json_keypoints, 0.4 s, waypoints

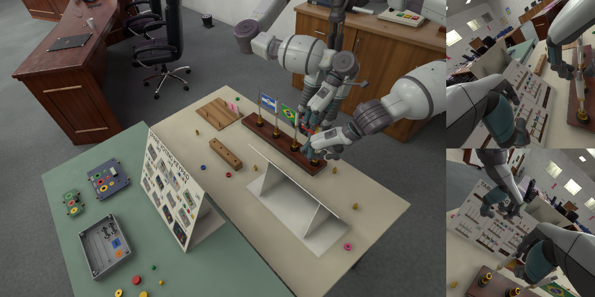R 479 333 257, 7 -5 -100, 100 -2 8, 17, tips 21 39 153, 34 76 154, 9 77 154. L 596 461 240, 1 0 -100, -73 69 -1, 20, tips 24 -29 132, 26 -85 134, 9 -54 92. Base. Camera 1160 815 1017, -31 -61 -73, -80 58 -14
{"right": {"points": [470.0, 339.8, 376.2, 460.8, 333.8, 255.3, 497.2, 332.9, 258.1], "thumb": [21.1, 39.5, 152.9], "index": [33.8, 76.2, 154.0], "middle": [9.3, 76.7, 154.3]}, "left": {"points": [594.8, 461.3, 360.1, 581.6, 474.5, 239.9, 610.7, 446.9, 240.3], "thumb": [24.1, -29.2, 132.5], "index": [25.6, -85.4, 134.5], "middle": [8.8, -54.1, 92.3]}, "base": [0.0, 0.0, 0.000]}

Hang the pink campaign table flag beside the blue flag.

{"right": {"points": [470.4, 337.0, 421.9, 460.3, 331.8, 301.0, 496.8, 331.0, 303.5], "thumb": [21.2, 38.8, 152.9], "index": [33.8, 75.7, 154.0], "middle": [9.2, 76.8, 154.2]}, "left": {"points": [595.0, 460.9, 360.2, 581.7, 474.2, 240.0, 610.9, 446.5, 240.4], "thumb": [23.6, -28.8, 133.0], "index": [25.1, -86.1, 135.0], "middle": [9.0, -54.1, 93.3]}, "base": [-0.1, -0.2, 0.000]}
